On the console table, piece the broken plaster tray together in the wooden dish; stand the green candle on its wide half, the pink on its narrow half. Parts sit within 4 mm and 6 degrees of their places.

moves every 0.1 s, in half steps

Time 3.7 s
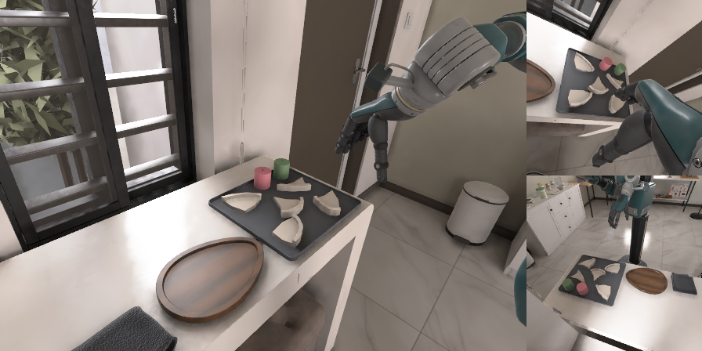C530 R544562376499600500462500593096t515488623i521606624m504606625r487607622l472604602e622508401

R500500497
B501503505
B505509517
B509519533
B513528547
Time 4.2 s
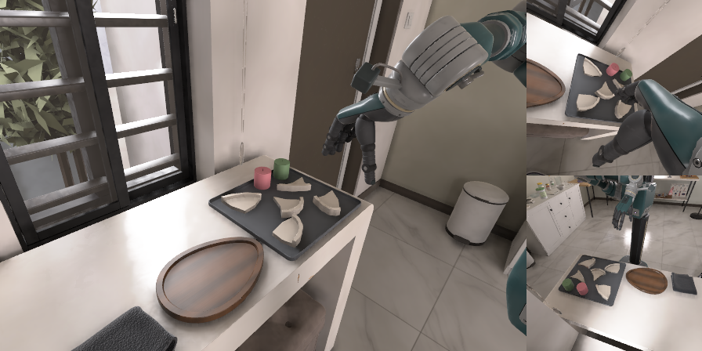C530 R534562372499600499456500590096t515488623i521606624m504606625r487607622l472604602e613508401

B516535559
B517539567
B518541570
B517540568
B516536562
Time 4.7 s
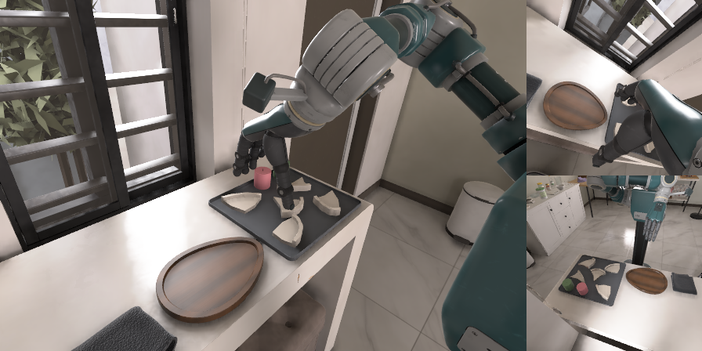C530 R495562349500600499435500576096t515488623i521606624m504606625r487607622l472604602e566508397

B513530553
B510523540
B506514525
hold
hold
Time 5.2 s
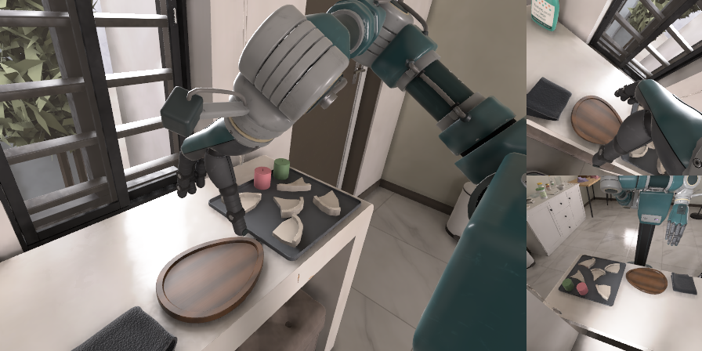C530 R482562335500600500428500569096t515488623i521606624m504606625r487607622l472604602e543508390

hold
hold
hold
hold
hold
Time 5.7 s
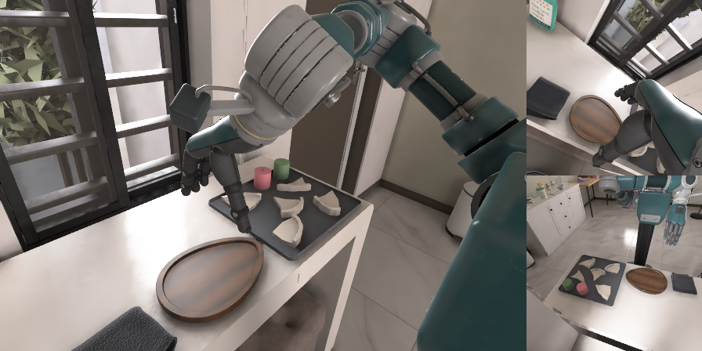C530 R482562336500600499428500569096t515488623i521606624m504606625r487607622l472604602e543508391

hold
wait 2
Ri501500500r500489501l500498501
Ri502500500m501500500r500458494l502476507
Rm502500500r502436467l506446496
Ri502500500m502500500r503447447l507438468
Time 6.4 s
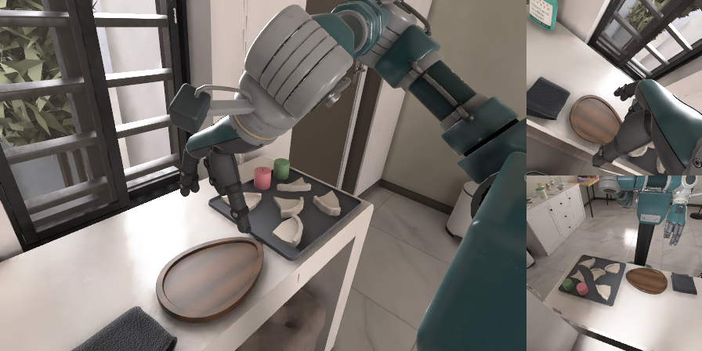C530 R482562336500600499428500569096t515488623i523605624m505606625r488552605l475565607e543508391

Rr502475452l504460454
Rl502486464
Rr500500493
Ri500498501r500500498l501501493
R505504504500508500500t500506501i500491501m500494500
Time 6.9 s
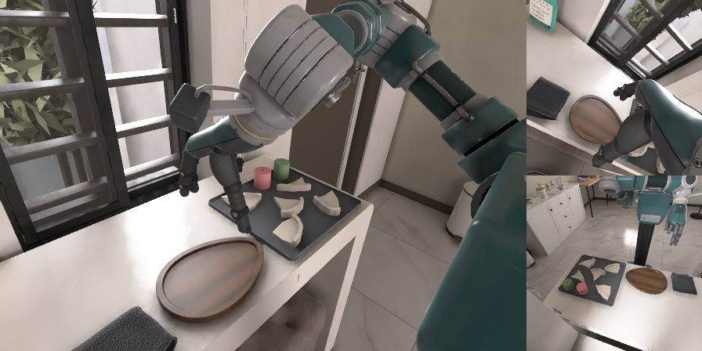C530 R482562336499600499428500570096t515488623i524605625m506606625r490540567l479539561e543508390

R512510513500518500500t500511501i500486501m500488500
R524518528502534501500t500511501i500488500m500488500r500500499e514480496
R533528544502552501500t500512500i500490499m500488500e519470493
R540532552500562503500t500513500i500489500m500488500e518476494
R542534556499568502500t500513500i500488500m500488500e519474493
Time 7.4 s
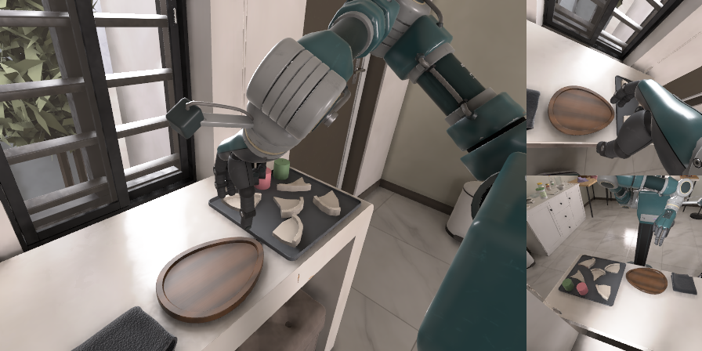C530 R490569347498600499464500593064t515506624i524584625m506587625r490540566l479539559e547503390

R545536559500568500500t500513500i500487500m500488500e515482497
R545534559500568500500t500512500i500488500m500488500e511500509
R543536557499568502500t500510500i500488500m500488500
R542536556499570502500t500509500i500495500m500489500
R543536557500570500500t500508500i500496500m500495500
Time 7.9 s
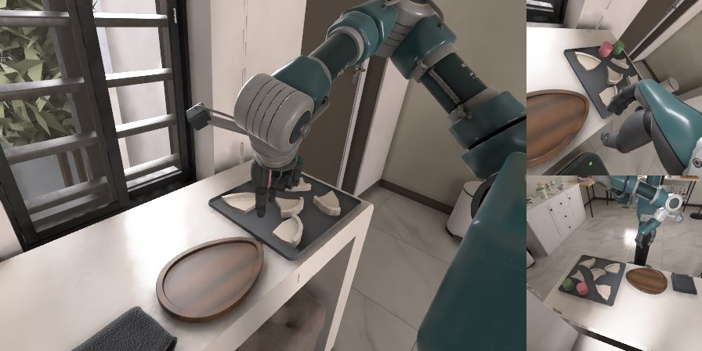C530 R500578362496600500522501598034t515521624i524569625m506571625r490540566l479539559e551504393

R543536557500568500500t500503500i500498500m500496500e519512524
R543536557499568502500t500503500e525494514
R542534556499568502500t500502499i500498499m500497499e529498519
R542534556499568502500t501508498i499496499m500495498r500501498l500500498e531516532
R543536557497568503500t500501500i500499500m500499500r500501500l500499500e536528541
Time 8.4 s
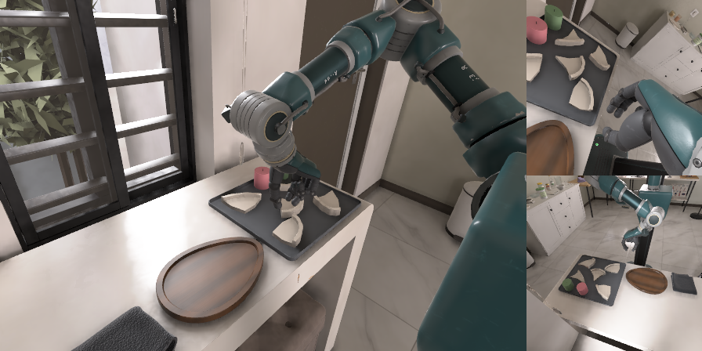C530 R512588379495600501576504565023t515528624i524565625m506566625r490540566l479539559e558506400

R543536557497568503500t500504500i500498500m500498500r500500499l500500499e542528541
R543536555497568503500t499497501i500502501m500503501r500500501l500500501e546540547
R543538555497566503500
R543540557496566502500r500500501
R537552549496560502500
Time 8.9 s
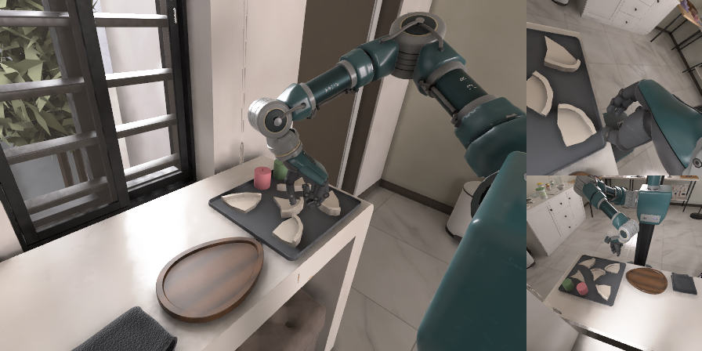C530 R523598396492600501600507506024t515528624i523566626m506567625r490540566l478539559e571515412

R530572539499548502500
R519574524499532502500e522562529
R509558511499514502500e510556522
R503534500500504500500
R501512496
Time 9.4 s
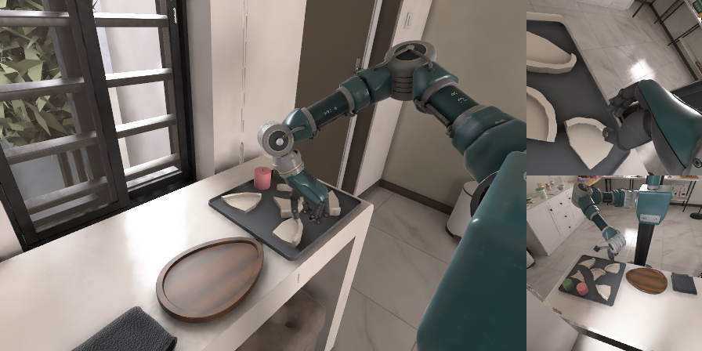C530 R528615402492600501598508480024t515527624i523566626m506567625r490540566l478539559e576528418

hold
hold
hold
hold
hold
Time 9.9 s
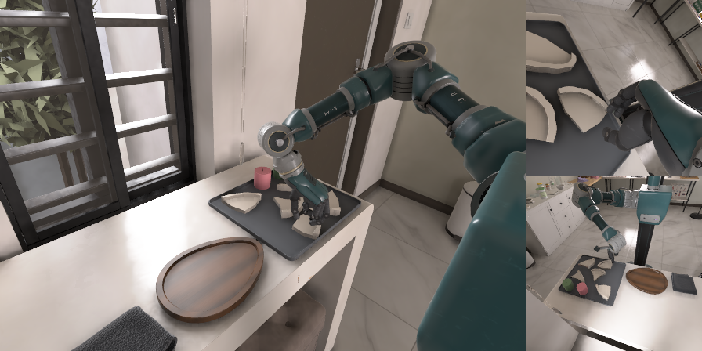C530 R528615402492600501598508480024t515527624i523566626m506567625r490540566l478539559e576528418

R498498496
hold
hold
R503498497
R512494505502498501500
R524490515502496501500
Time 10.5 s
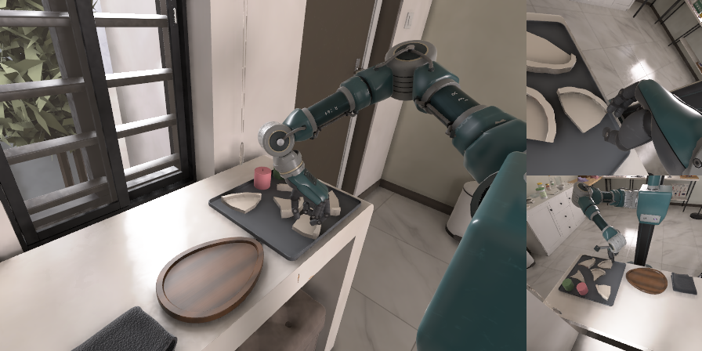C530 R529614402492600502598508481024t515527624i523566626m506567625r490540566l478539559e577528418

R542492528500494500500
R554498535500492500500
R548504530500492500500e556516511
R530508520502494501500e539526510
R512506508e520522507
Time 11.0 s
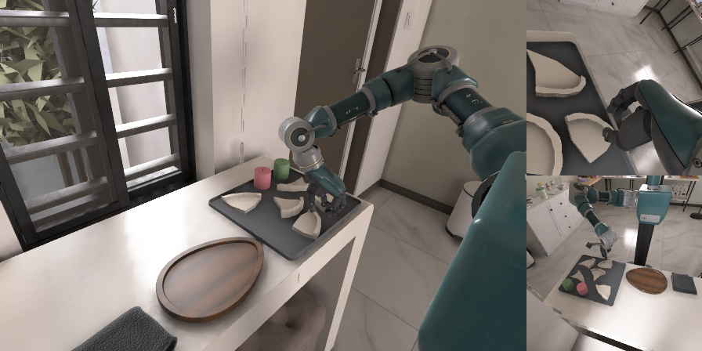C530 R539614410491600501599509486024t515527624i523566626m506567625r490540566l478539559e590530421

R503502500e506508502
hold
hold
R501518498
R501536498500500497500
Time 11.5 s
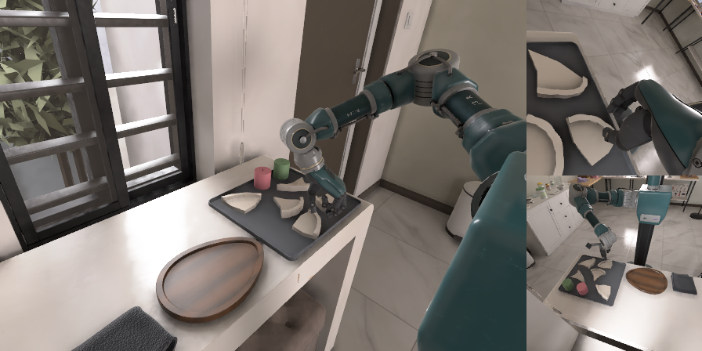C530 R540615411491600502599510487024t515527624i523566626m506567625r490540566l478539559e590532421

R501540498
R500534497
R500526497
R500518497e502520504
R500508497
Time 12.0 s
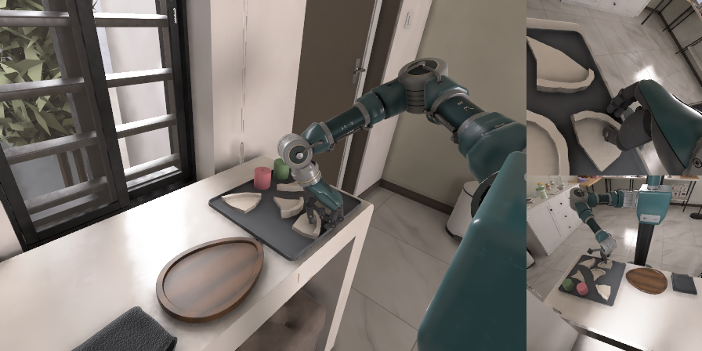C530 R540624411492600502599508487024t515528624i523566626m506567625r490540566l478539559e588537422

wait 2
R501504498t500499501
R501502498t500501501i500497500m500498501
Rt500507501i500494500m500493501
Rt501505500m500490500
Rt501506500i500494500m500494500
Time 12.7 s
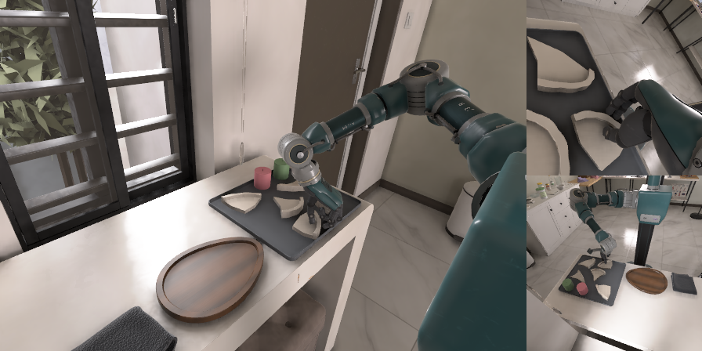C530 R540624411491600502599509487019t514529625i523562626m506563626r490540566l478539559e588537422

R503504497t501504499i500498500m500499499
Rt501515496i500494498m500495497r500500499l501500499
Rt503525491i499490496m500490495r500500497l501500497
Rt503529488i498488495m499488494
Rt503523491m499490495r500500497
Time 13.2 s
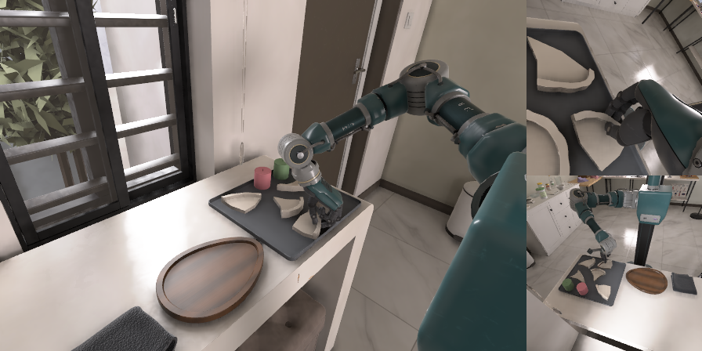C530 R540624411491600502599509487005t515537623i524557625m506558624r490540564l479539557e588537422

Rm499489495r500500497l501501498
Rt503521491l501501498
Rt503520492m500490496r500500497l500501498
Rt502519493i499491497m500491496r500500497l500500498
R503498497t502517493l500500498
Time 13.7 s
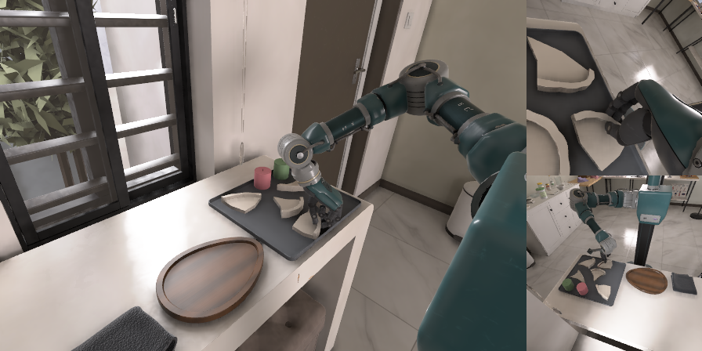C530 R540624411492600502599509487005t515537623i524557625m506557625r490540559l479540554e588537422

R501482496t502516494i499492497m500492496r500501497l500501498
R494460495500496500500l500501498
R475440486501478498500t501514495i498493497m499493497
R454434477503458497500r500501499l500501499
R436456467503442497500
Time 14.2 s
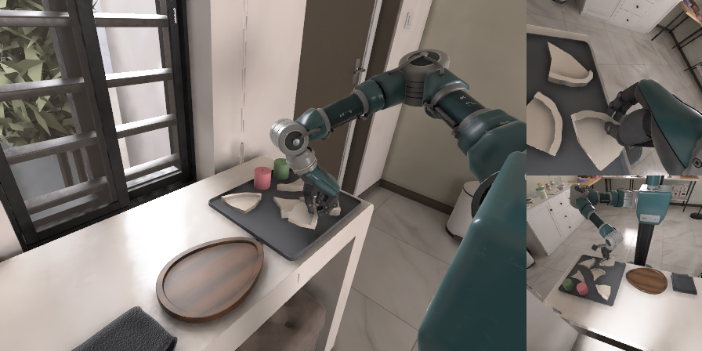C530 R535613409493600501600507503005t515537624i523557625m506557625r490541557l478541551e585532420

R426482464504434495500t501514495r500501499e417478480
R423496464504430495500r499501499e411484475
R422498462503428497500t501515494e418492473
R423500461500428497500e431494473
R425500462500428497500e440492472
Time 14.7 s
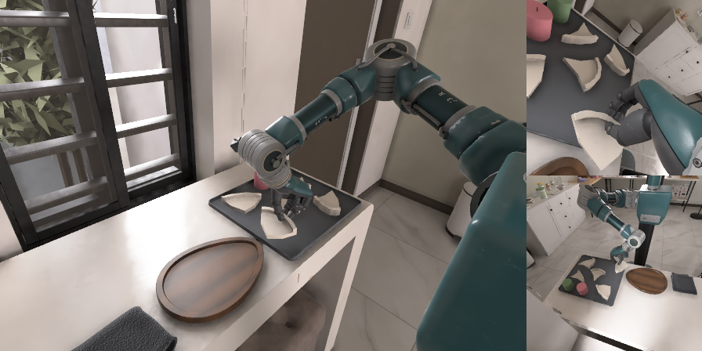C530 R512611398497600499573503569005t515537623i523557625m506557625r490542556l478542551e563528414

R425498462501428498500t501516494i499492497m500492496r500501500
R423498461501428498500
R423500461500428497500t502517494
R423500461498428499500
R425500462498428499500
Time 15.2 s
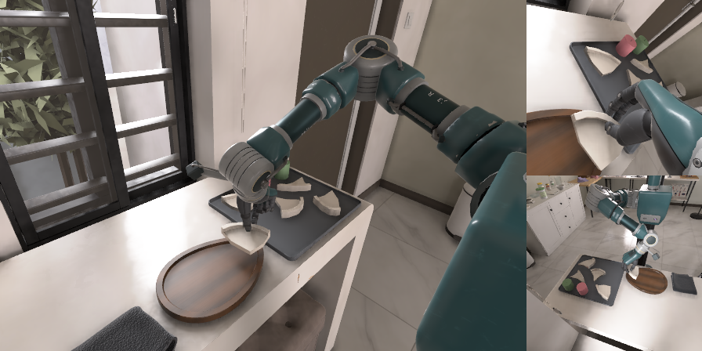C530 R492611388501600498513502599005t515537624i524557625m506557624r490543556l478542551e549526406

R425500462498428499500
R422498462497428500500
R422498462494428500500t501516494e485502490
R423498461494428500500e487502491
R425500462494430500500
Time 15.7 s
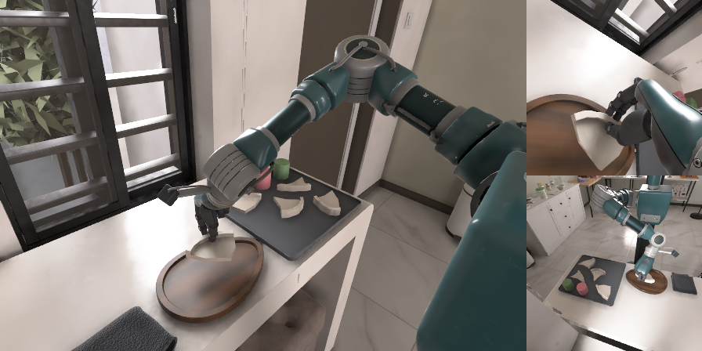C530 R471611377505600497448505585005t515537624i524557625m506557624r490543556l478542551e544526402

R425502462494430500500
R429504466494434500500
R445510475494450500500
R465516483496468502500
R484512491497486503500
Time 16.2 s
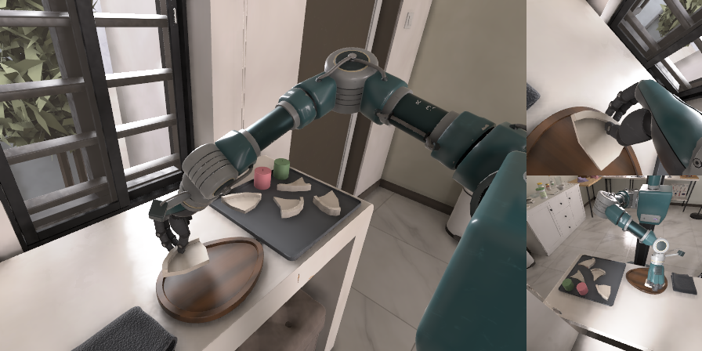C530 R456614370507600496415508552005t515537624i524557625m506557624r490543556l478542551e540532401

R497504497499496502500
hold
hold
hold
hold
R501510498
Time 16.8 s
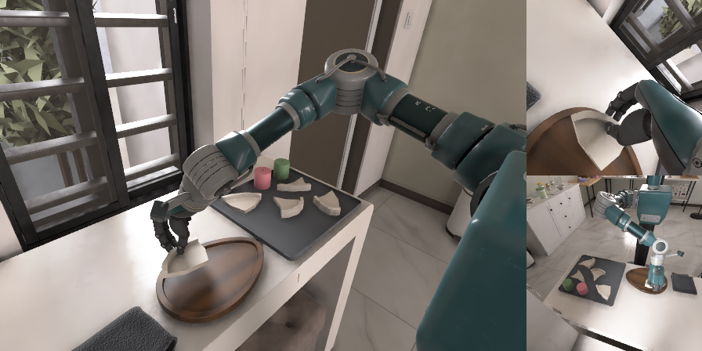C530 R456614371507600496415508552005t515537624i524557625m506557624r490543556l478542551e540532401

R501522498497500500500
R501526498
R500524500
R500518497
R501514496
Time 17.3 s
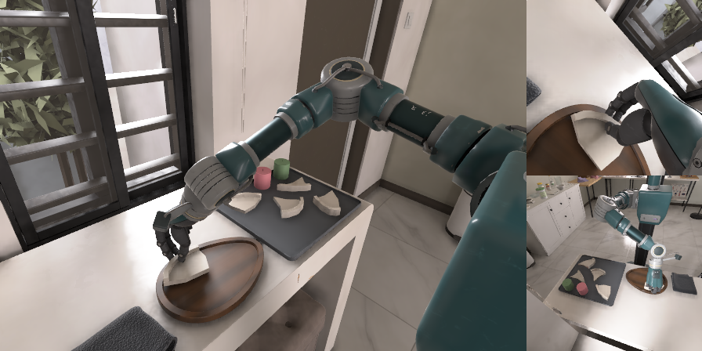C530 R456621371507600494415509551005t515537624i524557625m506557624r490543556l478542551e539536402

R501506498
R501504498t500511496i499495498m500494497
Rt500504499i500498499m500498499
Rt500499500i500501500m500501500
Rt500499500i500501500m500501500
Rt500499500i500501500m500501500
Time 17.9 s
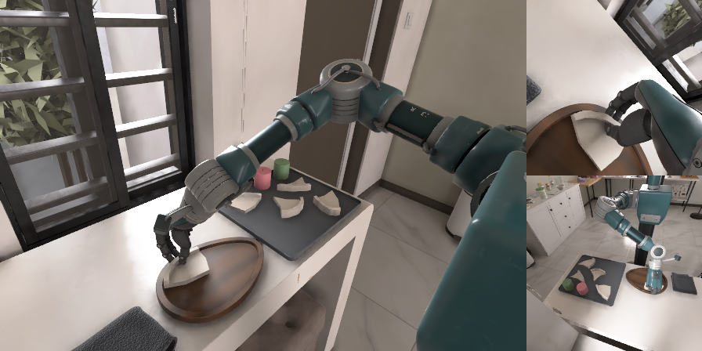C530 R456622371507600495415508551008t515535624i524559625m506559625r490543556l478542551e539537402

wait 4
Rt500499500
R501502498
hold
hold
R503498497t500497500i500503500m500503500
R501494498t500495500i500504500m500504500
R501480498
R502466504500502500500m500502500r500499502l500499501
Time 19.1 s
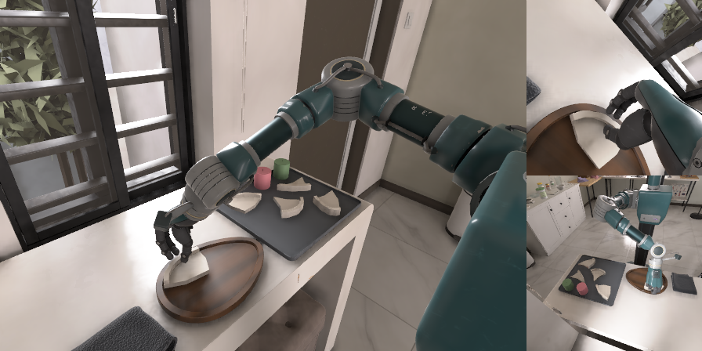C530 R457619371507600494415509552017t515531624i524563625m506563625r490543556l478542551e540536402

R515464531500512500500i500501500m500502500r500500504l501498505
R529470564501522498500t500499501r500499504l500499503
R540480589503530500500i500501501r500497505l501498505
R545492598502532501500r500497504l500500503e551488530
R547498603502534501500r500499504
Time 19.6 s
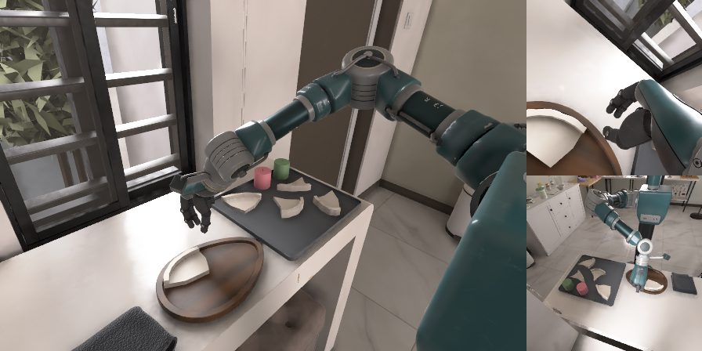C530 R466614392505600494429508570020t515529625i524565626m506565625r490540563l478540557e550531408

R545496604501534498500r500501503l500500502
R545498604501534498500r500500502
R547498603502536501500r500500502
R548500604502536501500l501500501
R548500604501534498500
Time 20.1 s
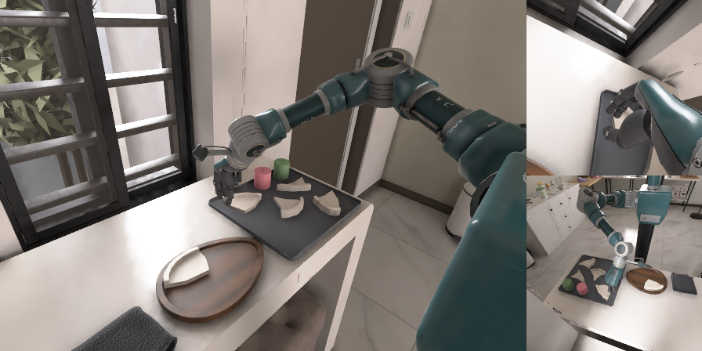C530 R478614422502600493456507590020t515529625i524564626m506565625r490540566l479540559e564532415

R545502598501532498500l501500501
R540504592501530498500e523506509
R531512568501524498500
R519516540500514500500
R508512515500506500500
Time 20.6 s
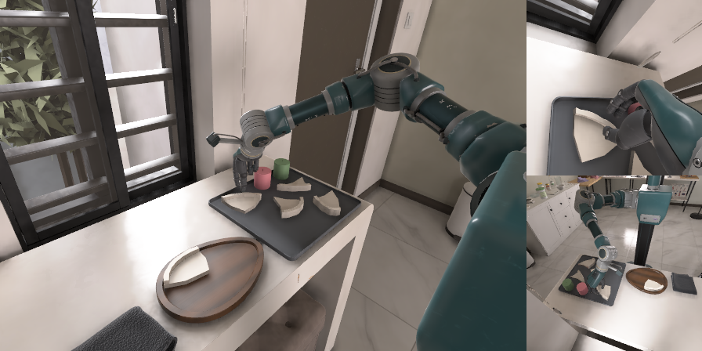C530 R486617440502600492476508597020t515529625i524564626m506565625r490540566l479540559e570534418

hold
hold
hold
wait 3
R500496497
hold
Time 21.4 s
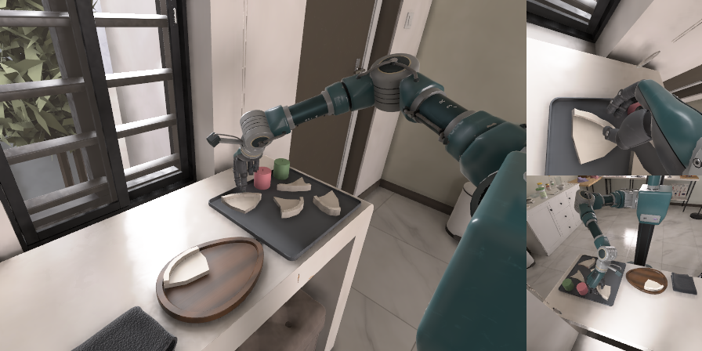C530 R486616441501600492476508597020t515529625i524564626m506565625r490540566l479540559e570535418

R500498497
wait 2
R500516497
R500534497503500500500
R501538498
R501528498
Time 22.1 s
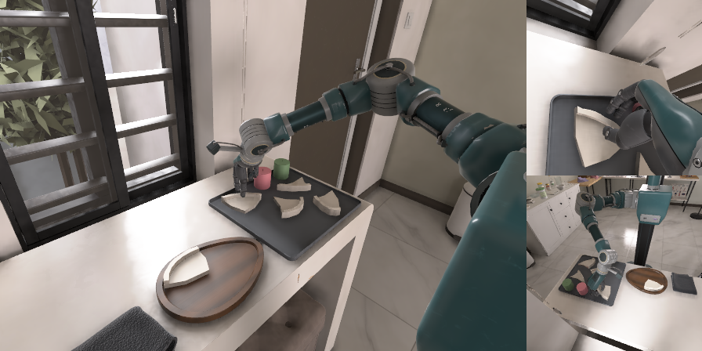C530 R486622441502600493476507597020t515529625i524564626m506565625r490540566l479540559e568537418

R500514497
hold
Rt500499500
Rt501503500i500496500m500498501
Rt501505500i500493500m500496501
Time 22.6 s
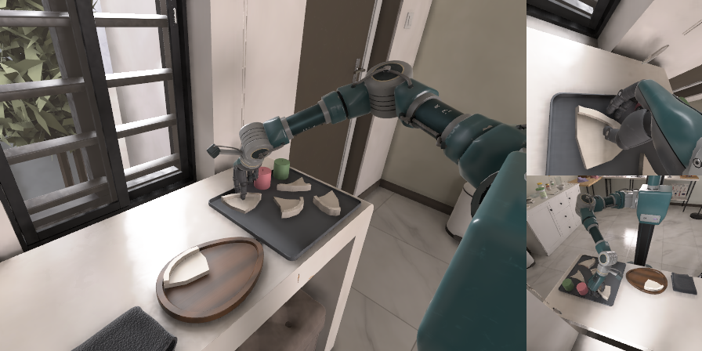C530 R486624441501600493476507597019t514530625i524563626m506564625r490540566l479540559e568538418

Rm500496500
Rt501506500i500495500m500494500
Rt501503499i500498499m500499499
Rt502512496i499494498m500495498r500500498l500500499
Rt503520493i498490496m500493496r500500497l500500497
